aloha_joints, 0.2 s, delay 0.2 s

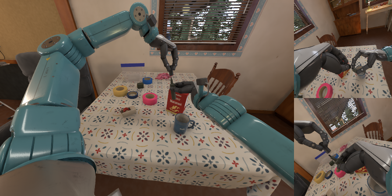R joints 94 -7 -75 78 -148 32 -59, 551 297 279, -14 96 -25, 99 16 5, 10, tips 14 33 124, 21 57 125, 5 59 126. L joints -15 115 55 89 124 -68 18, 553 332 359, -5 -38 -92, -98 17 -2, 6, tips 16 -35 124, 24 -54 125, 5 -58 125. Torso joints 154. Camera 197 68 480, 54 64 -54, 77 -64 0
[-0.259, 2.015, 0.956, 1.545, 2.167, -1.190, 0.306, 0.06, 0.016, -0.035, 0.124, 0.024, -0.054, 0.125, 0.005, -0.058, 0.125, 1.645, -0.128, -1.302, 1.362, -2.588, 0.555, -1.032, 0.11, 0.014, 0.033, 0.124, 0.021, 0.057, 0.125, 0.005, 0.059, 0.126, 0.154]

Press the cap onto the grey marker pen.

[-0.259, 2.015, 0.956, 1.545, 2.167, -1.191, 0.306, 0.00, 0.016, -0.058, 0.115, 0.022, -0.048, 0.122, 0.005, -0.043, 0.117, 1.645, -0.128, -1.302, 1.363, -2.588, 0.555, -1.032, 0.00, 0.020, 0.060, 0.113, 0.019, 0.035, 0.114, 0.005, 0.053, 0.124, 0.154]
